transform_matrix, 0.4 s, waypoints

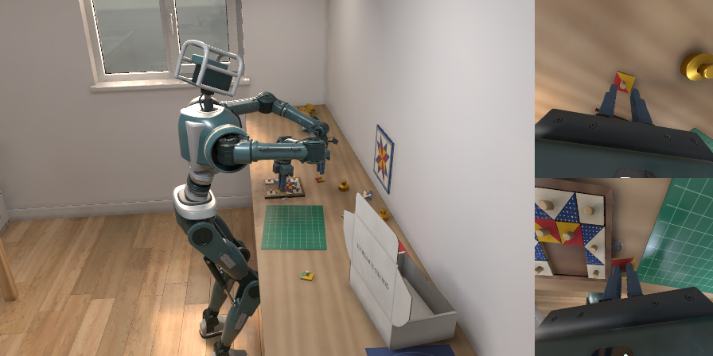R 315 -54 69, -10 -1 -99, 7 -100 0, 10. L 560 70 56, 0 0 -100, 0 -100 0, 24. Base. Camera -320 -1814 1026, 28 86 -44, 95 -32 -3
right matrix: 0.992 0.074 -0.104 0.315 0.073 -0.997 -0.011 -0.054 -0.105 0.003 -0.994 0.069; gripper: 0.010
left matrix: 1.000 -0.003 -0.002 0.560 -0.003 -1.000 0.004 0.070 -0.002 -0.004 -1.000 0.056; gripper: 0.024
base: 0.000 0.000 0.000

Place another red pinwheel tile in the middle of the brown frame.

right matrix: 0.997 -0.063 -0.039 0.339 -0.063 -0.998 0.004 0.045 -0.039 -0.001 -0.999 0.069; gripper: 0.000
left matrix: 1.000 -0.006 -0.007 0.560 -0.006 -1.000 0.001 0.070 -0.007 -0.001 -1.000 0.056
